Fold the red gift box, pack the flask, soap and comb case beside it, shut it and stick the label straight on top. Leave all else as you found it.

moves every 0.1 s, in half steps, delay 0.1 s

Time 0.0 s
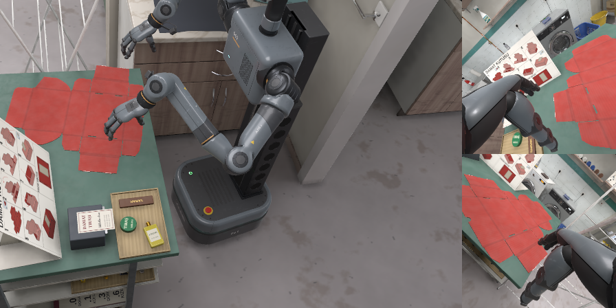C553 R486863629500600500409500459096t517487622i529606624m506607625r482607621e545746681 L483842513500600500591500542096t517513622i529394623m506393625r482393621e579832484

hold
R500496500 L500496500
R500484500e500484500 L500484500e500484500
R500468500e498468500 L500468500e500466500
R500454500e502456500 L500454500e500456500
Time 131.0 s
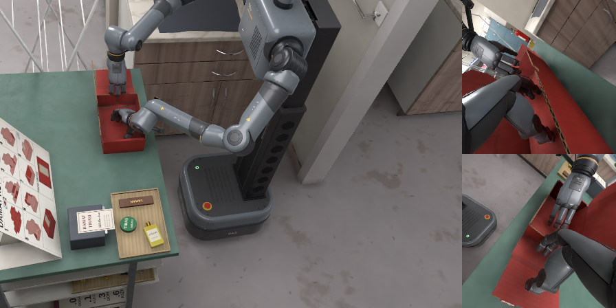C553 R471880595494593538513538408064t517506623i527586625m506587625r484587621e522813666 L479892548465594494526504403081t516502624i528406625m506405625r483406621e577819494

R500504477 Lt502495501
hold
R494502500i500501500
R493500506i500501500 Lt503495500
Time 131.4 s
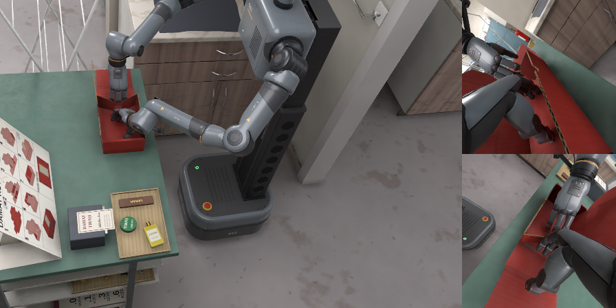C553 R472880590494592538513538409064t517506623i527586624m506587625r484587621e521813664 L479892547465594494526504403080t516502624i528405625m506405625r483406621e577819494

R491496512
R491490514 Li500497499
R491484512
R494476511498502499500
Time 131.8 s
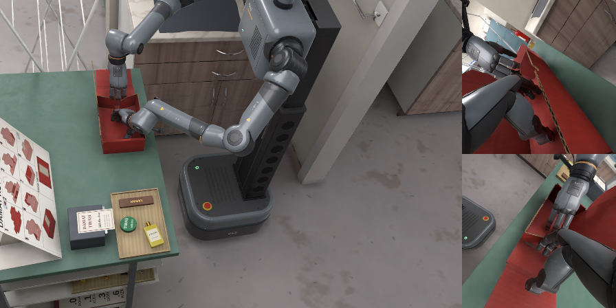C553 R472878593494592538513538409064t517506623i527587624m506587625r484587621e521813666 L479892547465594494526504403080t517502623i528405625m506405625r483406621e577818494

R497464514497506497500
R501454520494512493500 Lt503494501
R506446525490518492500e506482547
R509452529486528493500
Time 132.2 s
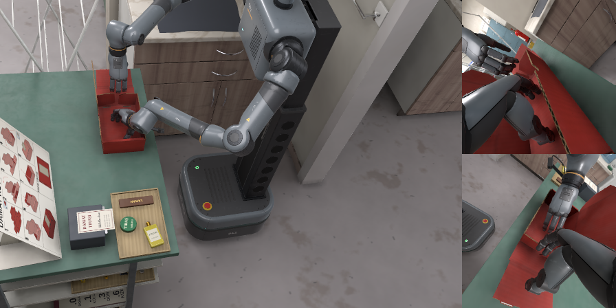C553 R472870596497594535510535407064t517506623i527587624m506587625r484587621e522811671 L479892547465594494526504403081t517502623i528405624m506405625r483406621e576818494

R509464529481540493500 Lt503494502i500498500
R508478531477550492500
R509488533474554490500
R508494537474556490500
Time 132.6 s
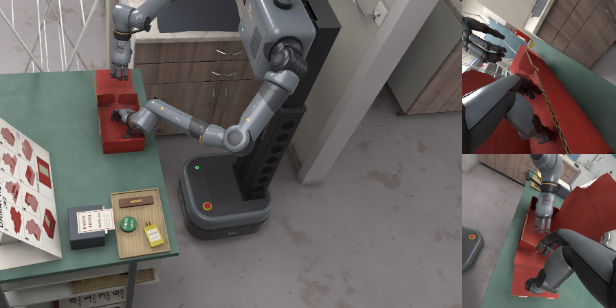C553 R477861602511598518479520404064t517506623i527587624m506587625r484587621e531811688 L479892547465594494526503403080t517502624i528405625m506405625r483406621e576819494

R502496541475554493500
R493502555479546494500
R479512575482536496500 Li500498500
R465520589487528495500
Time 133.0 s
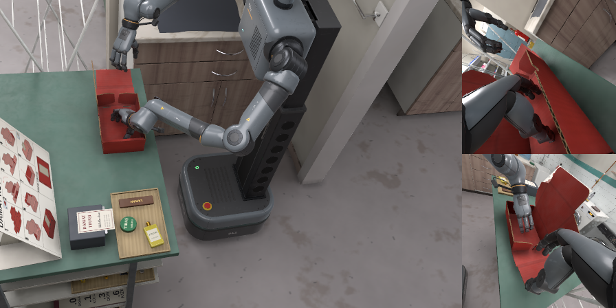C553 R478860612517598495446505416064t517506623i527587624m506587625r484587621e544811701 L479892547465594494526503403080t517502624i528405625m506405625r483406621e576819494

R457524595489524496500
R462520575490518498500 Lt502497501i500499500
R478510537 Lt501495501i500502501m500501500
R491504507 Lt500491501i500505501m500502500
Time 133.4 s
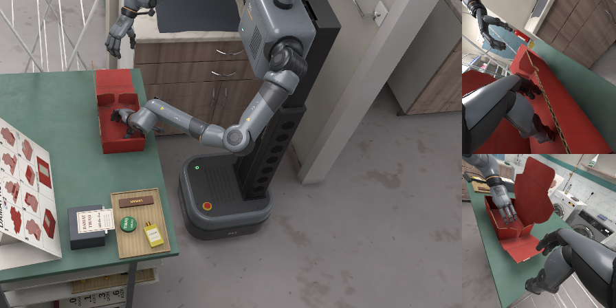C553 R471863628517597484434500425064t517506623i527587624m506587625r484587621e550810705 L479892547465594494526503403080t517502624i528406625m506405625r483406621e576818494

Lt501487501i500506501m500503500
Lt501485501i500507500m500503500
hold
R494504498501500498500 Lt502489501
